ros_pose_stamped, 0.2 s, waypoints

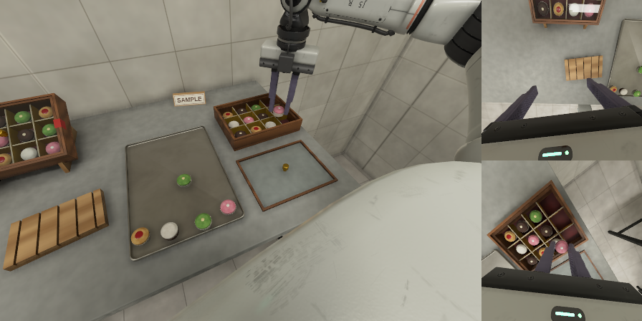R 480 -405 82, 0 1 -100, -80 -61 -1, 34. L 484 289 202, 0 0 -100, 0 -100 0, 128. Head -33 49. Camera 135 -43 410, 55 -36 -76, -55 -84 0
right_pose: {position: {x: 0.4796, y: -0.4050, z: 0.0823}, orientation: {x: -0.896, y: 0.444, z: 0.001, w: 0.004}}
right_gripper: {position: 0.0336}
left_pose: {position: {x: 0.4837, y: 0.2894, z: 0.2021}, orientation: {x: 1.000, y: 0.000, z: 0.000, w: 0.001}}
left_gripper: {position: 0.1280}
head: {pan: -0.583, tilt: 0.858}

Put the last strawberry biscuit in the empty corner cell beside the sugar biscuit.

right_pose: {position: {x: 0.4754, y: -0.4332, z: 0.0733}, orientation: {x: -0.890, y: 0.456, z: 0.002, w: -0.001}}
right_gripper: {position: 0.0329}
left_pose: {position: {x: 0.4837, y: 0.2898, z: 0.2019}, orientation: {x: 1.000, y: -0.001, z: 0.000, w: 0.000}}
